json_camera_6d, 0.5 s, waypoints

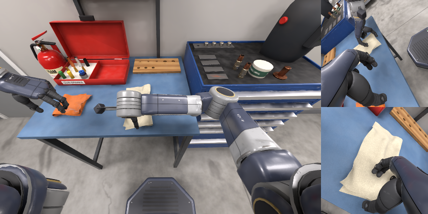R -105 56 547, 1 69 72, -6 -72 69, 65, tips 15 7 124, 23 87 125, 6 86 126, -9 41 66, -21 39 59. L -391 8 423, 0 61 79, -100 7 -5, 65, tips 15 -7 124, 24 -86 125, 7 -87 125, -10 -41 66, -21 -39 59. Base. Head 0 52. Camera 1340, 0 -61 -79
{"right": {"position": [-0.105, 0.056, 0.547], "rotation": [-0.998, 0.050, -0.041, -0.065, -0.719, 0.692], "gripper": 0.065, "thumb": [0.015, 0.007, 0.124], "index": [0.023, 0.087, 0.125], "middle": [0.006, 0.086, 0.126], "ring": [-0.009, 0.041, 0.066], "little": [-0.021, 0.039, 0.059]}, "left": {"position": [-0.391, 0.008, 0.423], "rotation": [0.085, 0.786, -0.612, -0.996, 0.067, -0.052], "gripper": 0.065, "thumb": [0.015, -0.007, 0.124], "index": [0.024, -0.086, 0.125], "middle": [0.007, -0.087, 0.125], "ring": [-0.010, -0.041, 0.066], "little": [-0.021, -0.039, 0.059]}, "base": [0.000, 0.000, 0.000], "head": [-0.001, 0.907]}

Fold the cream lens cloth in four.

{"right": {"position": [-0.105, 0.060, 0.547], "rotation": [-0.998, 0.052, -0.041, -0.066, -0.720, 0.691], "gripper": 0.065, "thumb": [0.015, 0.006, 0.124], "index": [0.023, 0.087, 0.125], "middle": [0.006, 0.086, 0.126], "ring": [-0.009, 0.041, 0.065], "little": [-0.021, 0.040, 0.059]}, "left": {"position": [-0.391, 0.008, 0.423], "rotation": [0.085, 0.786, -0.612, -0.996, 0.067, -0.052], "gripper": 0.064, "thumb": [0.015, -0.007, 0.125], "index": [0.023, -0.086, 0.125], "middle": [0.007, -0.086, 0.126], "ring": [-0.010, -0.041, 0.066], "little": [-0.021, -0.039, 0.059]}, "base": [0.000, 0.000, 0.000], "head": [-0.001, 0.907]}
